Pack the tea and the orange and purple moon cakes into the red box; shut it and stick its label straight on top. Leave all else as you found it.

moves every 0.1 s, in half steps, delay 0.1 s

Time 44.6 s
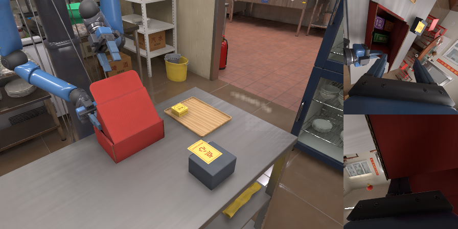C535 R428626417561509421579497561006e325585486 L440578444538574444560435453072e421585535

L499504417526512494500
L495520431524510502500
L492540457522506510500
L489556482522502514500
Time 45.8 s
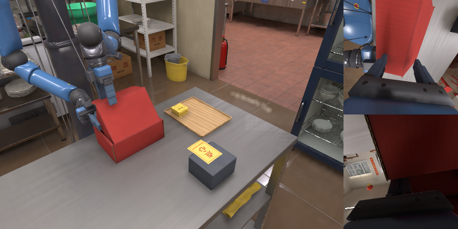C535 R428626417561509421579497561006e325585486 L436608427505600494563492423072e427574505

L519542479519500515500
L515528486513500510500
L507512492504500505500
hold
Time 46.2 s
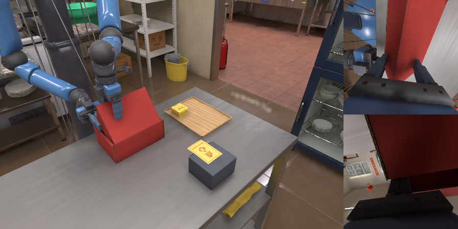C535 R429626417561509422579497561006e325585486 L439616423494600507563509423072e430569497

hold
R499500502500500500516
hold
hold
hold
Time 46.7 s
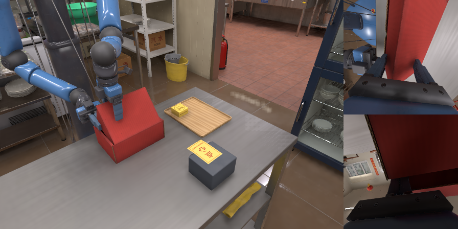C535 R429626417561509421579497561006e325585486 L439616423494600507563509423072e431569497

hold
hold
R497498505
R480496528
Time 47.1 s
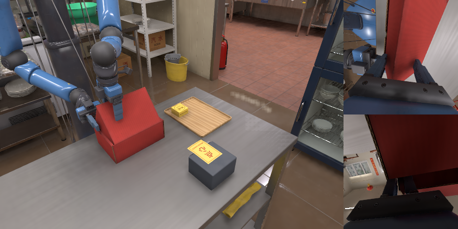C535 R428626417561509421579497561022e324585486 L439616423494600507563509423072e431569497

R460494551502500501500
R449486554508500507500
R448480544516498516500
R459480523520498518500 L499504502496500495500
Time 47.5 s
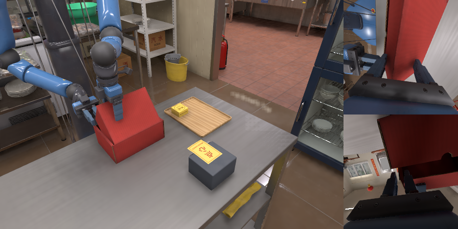C535 R420624427561515422579498561022e310581486 L439616423494600507563509423072e430569497

R474480506520498518500 L498508503494500494500
R479480500521498519500 L498508503492500493500
R480482498521496519500 L498510503492500493500
R479480493517492519500 L497514505489500491500
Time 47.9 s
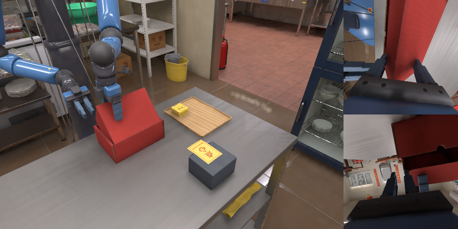C535 R413619429559536427578499562022e303578490 L439617424498600502563503423072e429572501

R478474486514490515500 L495516509486500488500
R479470484514490515500 L493518508485500487500
R480470482514488515500 L493518508486500488500
R480470478513486514500 L496518507486500488500
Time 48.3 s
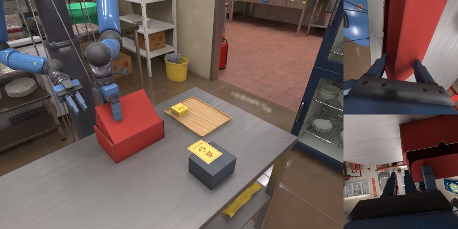C535 R408613426558551437574500568022e304577501 L438620425507599492563490423073e426576509

R482466474511484513500 L496518507485500489500
R482464474509482512500 L496520507485500489500
R483464472510480510500 L496520507488500489500
R484468463513474514500 L493522508496500495500
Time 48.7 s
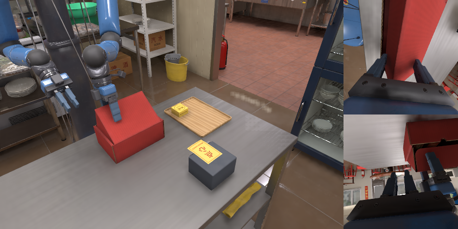C535 R404606420560561449565501576022e315579508 L437624426515597481562476425073e424580517

R487470454513468519500 L492522509505500503500
R492478449511466518500 L491522511515500513500
R497492452507466516500 L492522509527500522500
R499498461507470513500 L494524506530500524500
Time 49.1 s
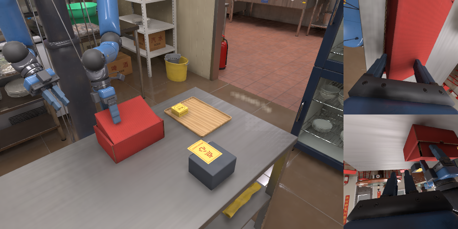C535 R401600411562572468545500589022e333585495 L436627428511598486562482424073e425579514

R500498468506478510500 L497524505530500524500
R499498481503488506500 L497524505525500521500
L498520503519500515500
L498516503513500510500
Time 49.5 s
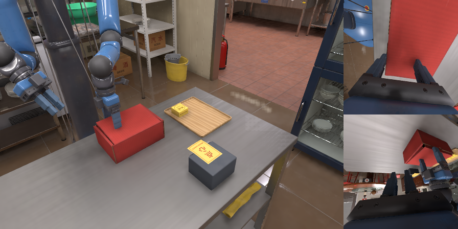C535 R401600405561576480532500595022e337586485 L435631429497600504563505423072e428574505

R502500501500500500500
hold
hold
L509486500500500500500
